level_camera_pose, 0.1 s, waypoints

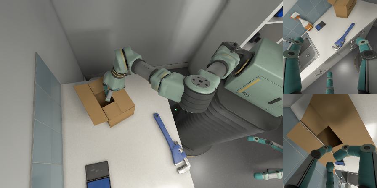R -88 715 325, -33 93 -18, 77 15 -62, 9, tips 0 0 147, 16 9 109, -16 10 108. L 458 572 17, -76 65 4, 5 0 100, 142, tips 0 82 147, 71 -41 147, -71 -41 147. Camera 909, 9 91 41, 100 -10 0
R478679331467593482577515438009t500500500i500500500m500500500 L614643254424565504505500600142t500500500i500500500m500500500

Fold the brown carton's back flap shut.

R461674321465591477584519449010
